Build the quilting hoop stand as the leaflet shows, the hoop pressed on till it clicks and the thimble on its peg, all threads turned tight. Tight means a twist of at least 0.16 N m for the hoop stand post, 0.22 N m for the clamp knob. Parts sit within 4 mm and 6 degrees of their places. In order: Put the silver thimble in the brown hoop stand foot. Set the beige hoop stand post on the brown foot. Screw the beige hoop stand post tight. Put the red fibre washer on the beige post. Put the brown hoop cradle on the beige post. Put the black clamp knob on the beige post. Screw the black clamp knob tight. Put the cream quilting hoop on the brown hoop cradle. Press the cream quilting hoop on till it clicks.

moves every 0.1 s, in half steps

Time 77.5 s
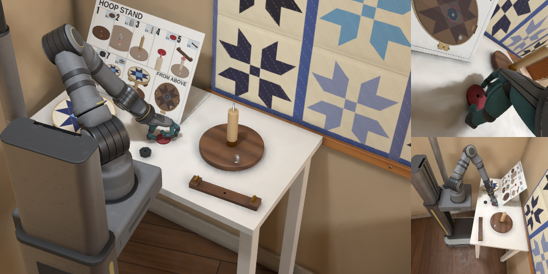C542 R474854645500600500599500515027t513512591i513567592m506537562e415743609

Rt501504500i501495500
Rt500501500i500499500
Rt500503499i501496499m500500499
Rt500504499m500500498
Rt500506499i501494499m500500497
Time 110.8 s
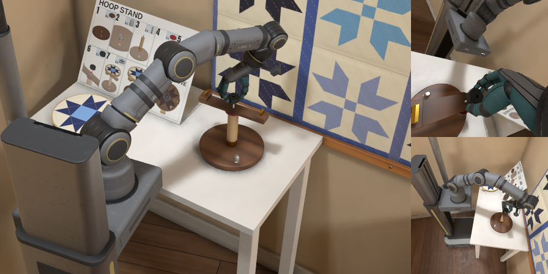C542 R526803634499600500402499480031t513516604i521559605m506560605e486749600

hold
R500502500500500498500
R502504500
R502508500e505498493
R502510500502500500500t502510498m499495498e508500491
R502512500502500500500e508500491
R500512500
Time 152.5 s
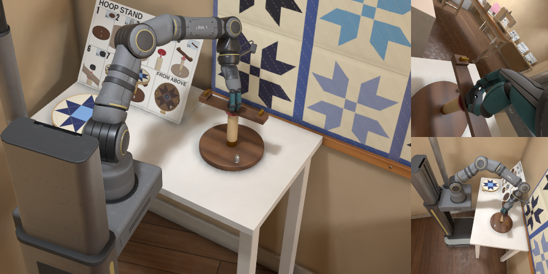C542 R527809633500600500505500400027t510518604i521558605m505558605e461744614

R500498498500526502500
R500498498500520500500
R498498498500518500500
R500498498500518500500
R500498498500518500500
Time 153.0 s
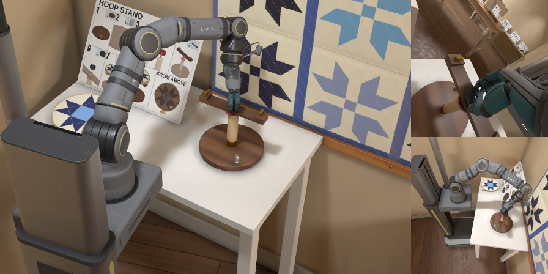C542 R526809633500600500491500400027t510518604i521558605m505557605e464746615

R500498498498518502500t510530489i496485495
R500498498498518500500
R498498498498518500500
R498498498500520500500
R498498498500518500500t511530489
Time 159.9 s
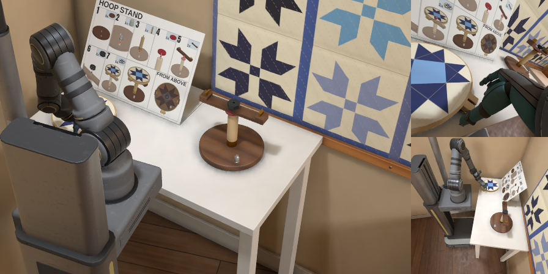C542 R418843644494598521595499531048t512498605i513580605m505537563e414730588

R504534503t500510500i500488500
R504538501t500501500i500498500
R504536501t501511500i501490500m500499499
R502530500t500504500i500497500m500499500
R502522500
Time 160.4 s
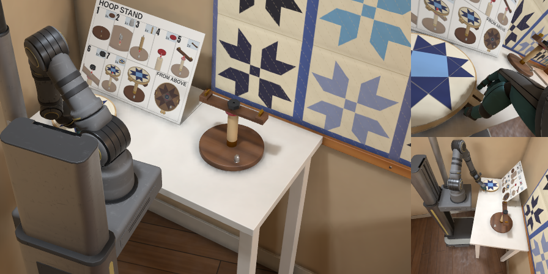C542 R418850644493598521595500531028t513511605i513566605m505536562e409734591

R502514500t500500499
hold
Rt500501500
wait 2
Rt500504500i500496500
Rt500505500i500495500
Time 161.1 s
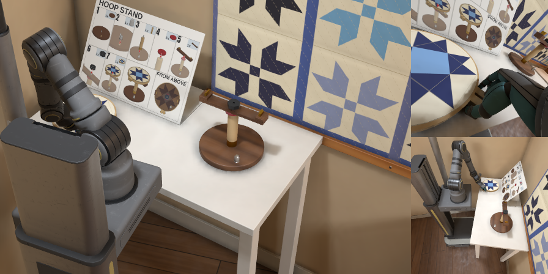C542 R418851644493597521595500531027t513512604i513567605m505536563e408735592

Rt500505500i500495500
Rt500504500i500495500
Rt500499500i500495500
Rt500501500i500498500
Rt502522495i503479494m500501498
Rt504540484i506464483m500500497
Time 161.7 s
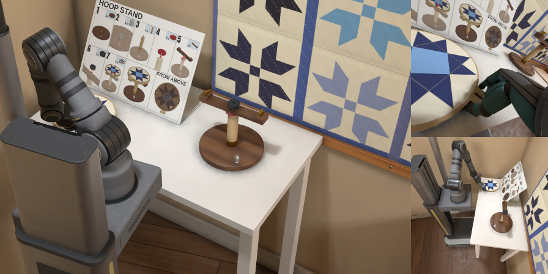C542 R418851644493597521595500531019t513517604i513560605m505537561e408735592

Rt506547475i508457473
Rm500500497
Rt507546474i509456472
Ri509455472m501500497
Rt507544475i509453471
Rt506543476m500500497
hold
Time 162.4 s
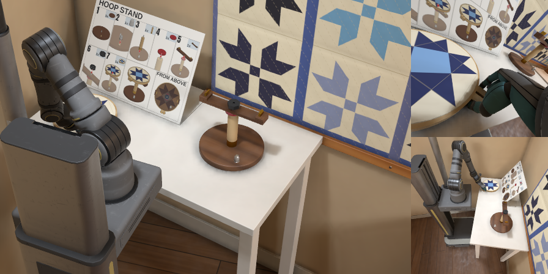C542 R418851644493597521595500531016t512521604i513562605m505536556e408735592

Rm499496506
Rm500499510
Rm500500511
Rm500500510
Rt507542476m500499509
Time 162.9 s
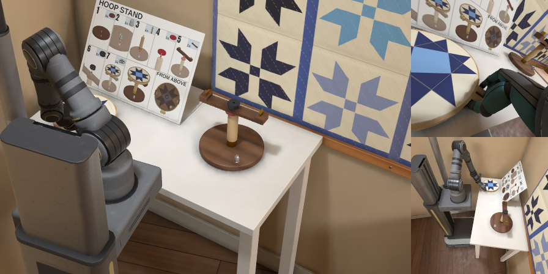C542 R418851644493597521595500531014t512521604i513562605m505534569e408735592

Rm500499508
Rm500499508
Rm499499508
hold
Rm499501508
Rm500503509
Rm500505510
Rm500507512
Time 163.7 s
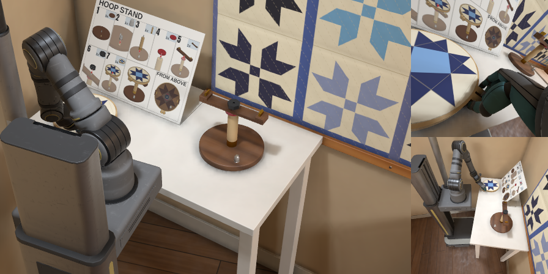C542 R418851644493598521595500531013t513521604i513562605m505530580e408735592

R502500500502500502500m499509513
Rm499512513
hold
hold
hold
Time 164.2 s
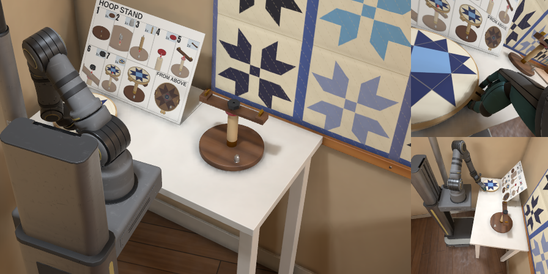C542 R418851644493597521595500531013t512522604i513563605m506531583e408735592

hold
R502492500
R502480500
R502460500
R502442502
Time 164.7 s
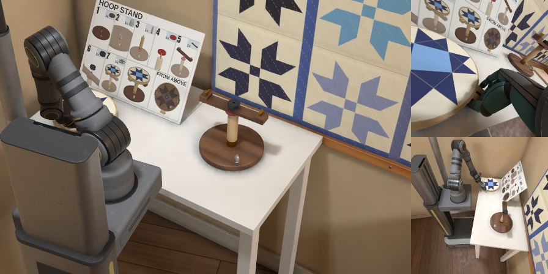C542 R418848644493597521595500531013t512523603i513565605m505533585e410733591

R502426500
R502420500
R502428500
R502442500
R502464500
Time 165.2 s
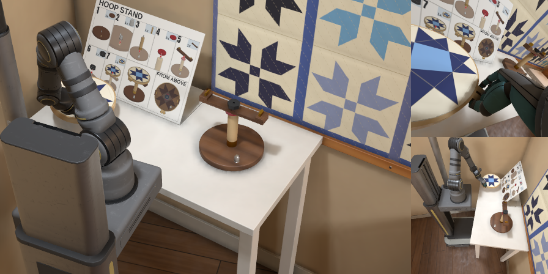C542 R418835644492597521595501531013t512524603i513565605m505533585e419726585

R502480500
hold
hold
hold
R504476501500504498500
R506452499499510494500
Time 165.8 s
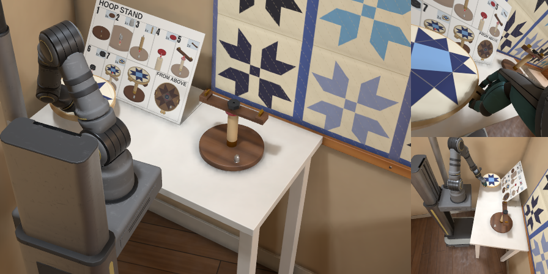C542 R418834644493597521595500531013t512524603i513565605m505533585e421725584

R517418497496518489500
R530394491492526487500
R556378481492532487500
R584372471492536489500
R614380462495538493500
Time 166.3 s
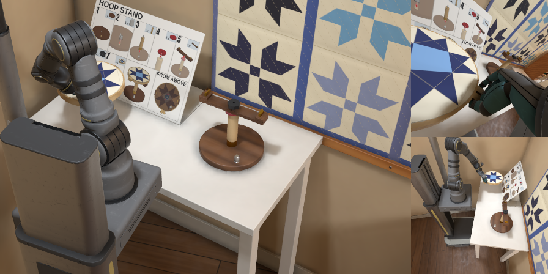C542 R424815642503598518598494517013t512524603i513565605m505533586e431720577

R635394453497538495500
R650414447498538498500
R659430443500538498500
R665444442500538500500e595512414
R668454440500538498500e583520414
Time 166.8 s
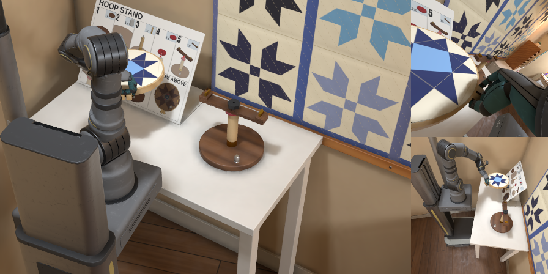C542 R451799632508599515600493493013t512524603i513565605m505533586e451719562

R670462440500536498500e568524418
R672470440500536498500e549526421
R672476439500536498500e532526428
R674480439500538498500e515522442
R672488439500538498500e503514458
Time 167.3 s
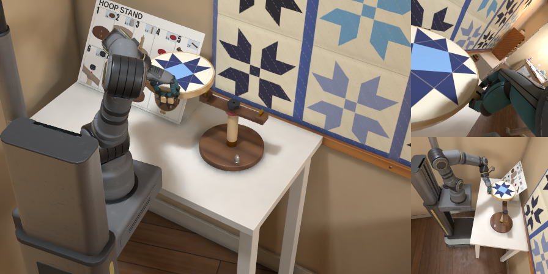C542 R482793621511599512595493471013t512524603i513565605m505533586e461723548

R668496440500538498500e493504481
R650514447500536498500e487494506
R627530456500534498500e481486531
R588544470500528498500e480482547
R552546482501520496500e482484550
